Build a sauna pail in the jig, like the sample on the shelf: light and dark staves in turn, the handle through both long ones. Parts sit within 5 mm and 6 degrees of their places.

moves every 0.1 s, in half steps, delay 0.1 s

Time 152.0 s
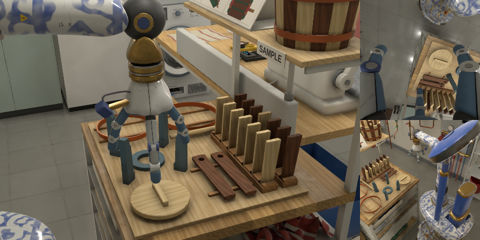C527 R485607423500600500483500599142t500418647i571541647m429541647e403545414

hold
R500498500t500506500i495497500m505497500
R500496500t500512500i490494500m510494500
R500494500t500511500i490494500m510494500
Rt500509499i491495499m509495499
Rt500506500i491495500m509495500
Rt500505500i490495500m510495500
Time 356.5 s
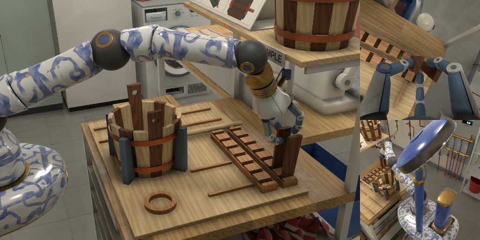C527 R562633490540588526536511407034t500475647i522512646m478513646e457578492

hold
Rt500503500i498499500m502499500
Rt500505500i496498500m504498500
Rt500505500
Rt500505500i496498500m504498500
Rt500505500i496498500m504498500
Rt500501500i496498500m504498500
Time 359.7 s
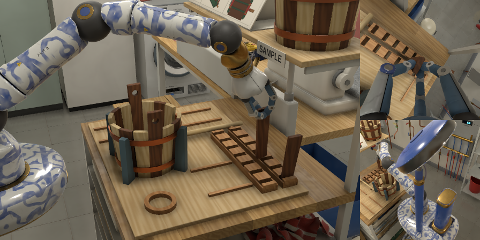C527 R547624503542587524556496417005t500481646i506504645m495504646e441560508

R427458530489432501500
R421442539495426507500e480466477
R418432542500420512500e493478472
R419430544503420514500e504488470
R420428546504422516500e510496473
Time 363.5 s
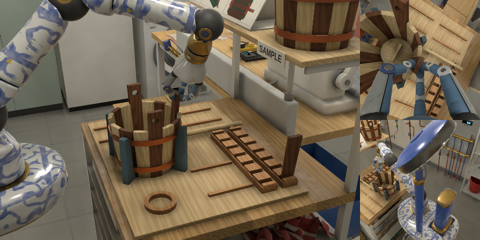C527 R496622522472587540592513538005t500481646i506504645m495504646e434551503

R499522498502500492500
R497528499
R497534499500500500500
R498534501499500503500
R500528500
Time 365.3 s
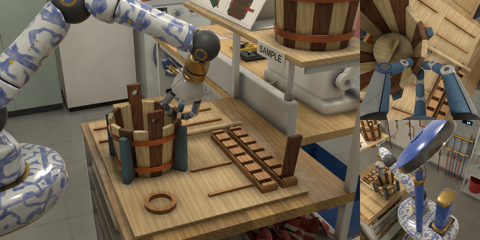C527 R495633521473588540592511538026t500472647i515509646m485509646e435553505

R500496500t500502500
R502484499t500504500
R504472495500498500500
R512468489500492496500
R522470483498482488500
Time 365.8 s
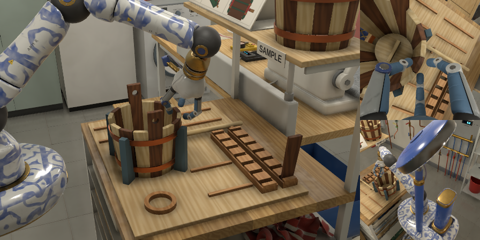C527 R496629521473588539591510539034t500475647i521512647m479513646e435552504

R539478471495468475500i501500500
R558486457492456466500
R578496444490444455500
R591502434489436449500e523516484
R598504430489434449500e526518481
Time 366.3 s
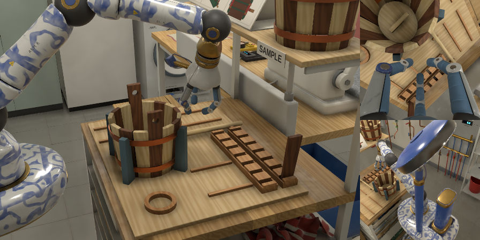C527 R513625509489596526568489573034t500475647i522512647m479513646e440555500

R602508428488434447500e527516471
R603510427490434446500e525514463
R602508428491434448500e525518456
R596508431491438448500
R589510438490442450500
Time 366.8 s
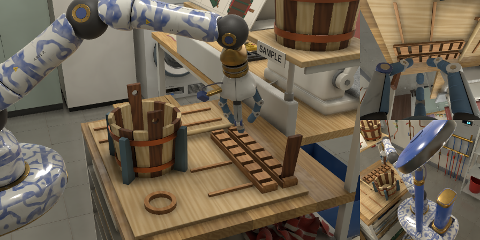C527 R541627489521596520502479598034t500475647i522512647m478513646e448561488

R573508454492452458500
R557510470496464468500
R549514493498480480500
R546518508499492491500
R536518511
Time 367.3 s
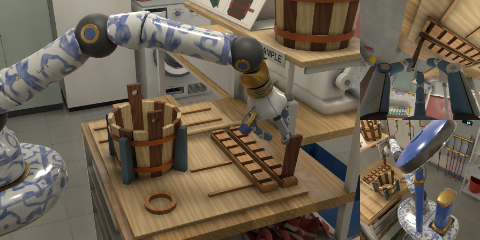C527 R559630482539588526464489592034t500475647i522512647m478513646e456571479

R525512507
R515506505
R510504506
hold
hold
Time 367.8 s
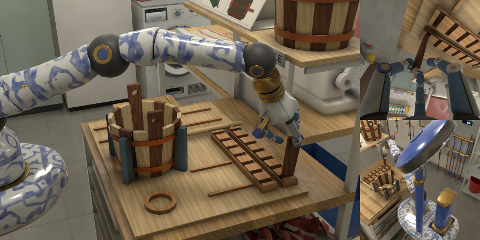C527 R565633484540588526463489592034t500475647i522512647m478513646e459577478

R500498500
R501500502
hold
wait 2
Rt500505500i496498500m503498500
hold
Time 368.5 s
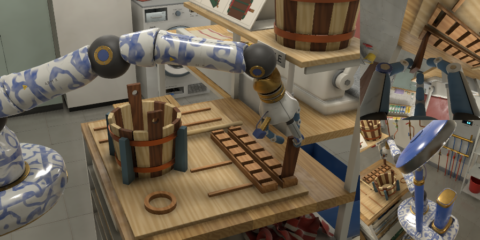C527 R565633484540588526463489592033t500476647i521512647m479513646e459577478

Rt500505500i496498500m503498500
Rt500505500i495498500m503498500
Rt500505500i496498500m503498500
Rt500505500i495497500m503498500
Rt500505500i495497500m504498500
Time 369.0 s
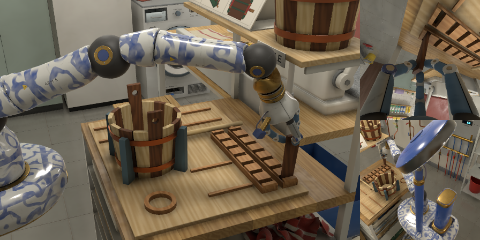C527 R565633484540588526463489592020t500484647i515509647m483510646e459577478

Rt500500499i500499500
Rt500499499m504497500
Rm504496500
Rm504497500
Rm505497500
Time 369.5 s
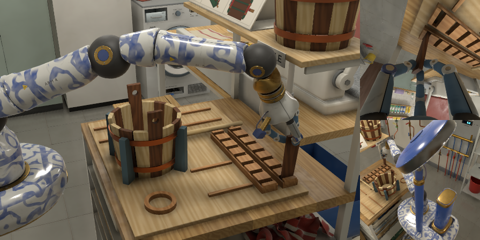C527 R565633484540588526463489592017t500482647i515509647m488508647e459577478

Ri498499499m502498499
Rt500508497i490494495m508494495
Rt500514493i483490490m514490489
Rt500517491i482489488m518488487
R499492498t500517491i489491492m513488490
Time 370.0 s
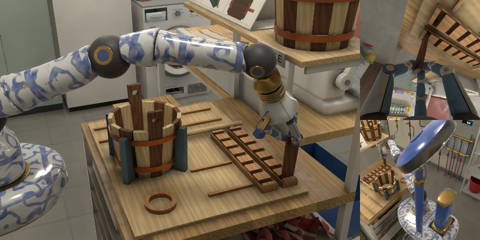C527 R565633484540588526463489592007t500484646i507506643m494507644e459577478

R498480497501500497500t500517491i491490493m511487491
R493468492502500496500t500516492
R482462489502502496500m510487492
R469462490503506498500
R450464497504514502500i492490494m509486492
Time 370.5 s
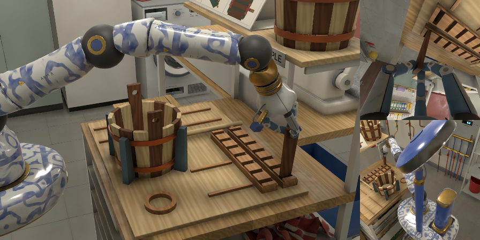C527 R561625481543586527465488593006t500483646i507506643m495506644e454567478

R430460506504524507500e438414540
R410450512506532510500e418408547
R397442517506536510500t500517491i492489494m508485491e405410543
R394442519506536510500e398420535
R396444523506536510500e396432527
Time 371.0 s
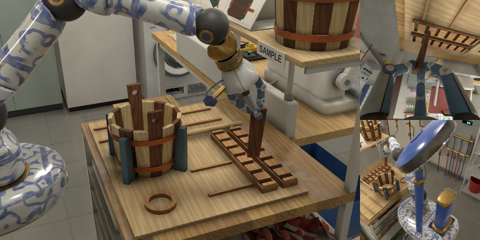C527 R537612485544588520494481598006t500483646i507505644m494505644e430543489

R396444523503538510500t500518491i494489494m507485492
R394442524502538508500
R395444526502538508500
R398450526501540509500
R400454527499540510500t500519490i495489495m506485492
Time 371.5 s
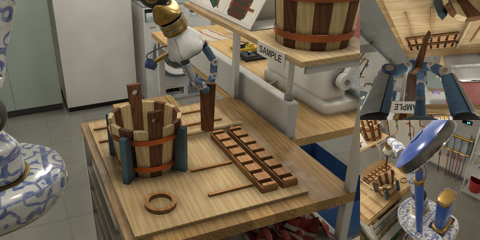C527 R508597491544589506530479593006t500483647i507505644m494505644e399529486

R399464528496542509500
R398474531494544510500
R394482533492546509500i496489496m505484493
R390488533488548507500
R387492532486550503500
